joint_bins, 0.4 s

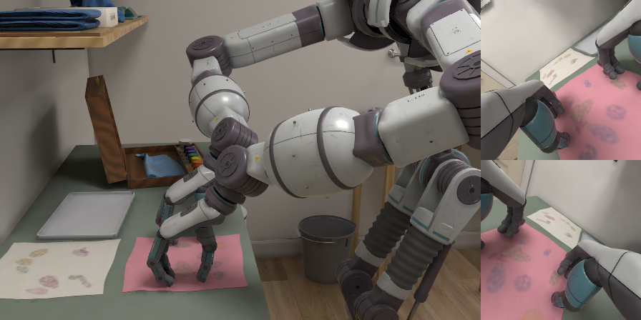R joints 94 8 -108 101 33 -82 106, 590 199 21, -1 0 -100, 100 1 -1, 41, tips 21 27 153, 30 89 155, 5 89 154. L joints 63 76 -74 115 33 -43 58, 596 387 22, 0 0 -100, -100 8 0, 43, tips 21 -27 153, 30 -90 154, 6 -90 154. Torso joints 498. Base. Camera 591 1367 553, -10 -95 -29, -99 11 0

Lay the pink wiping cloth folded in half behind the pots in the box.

127 128 127 127 127 128 128 89 128 128 128 128 128 128 128 128 128 127 126 128 126 126 129 129 92 128 128 128 128 128 128 128 128 128 128 128 128 128
